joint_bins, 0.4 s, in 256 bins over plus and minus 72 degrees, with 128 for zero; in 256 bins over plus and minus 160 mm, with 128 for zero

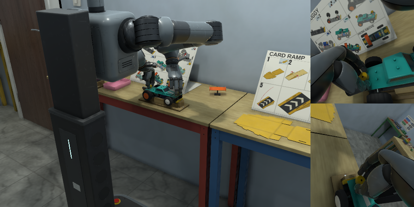R joints 74 42 -88 106 101 -103 -144, 419 -120 84, -3 -1 -100, -73 -69 3, 21, tips 17 28 123, 25 66 124, 6 66 124, -13 40 66. L joints 80 46 -114 134 28 -90 140, 415 54 85, 5 1 -100, -95 -32 -5, 20, tips 17 -28 123, 25 -64 125, 6 -65 125, -13 -40 66. Torso joints 694. Base. Camera -785 -938 673, 71 57 -41, 61 -79 -4

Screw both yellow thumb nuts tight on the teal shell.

126 131 132 123 138 134 145 8 129 135 127 128 125 127 128 125 127 128 129 127 131 137 119 131 111 147 110 6 128 123 127 128 131 127 128 130 127 128 128 127 128 128 128 128
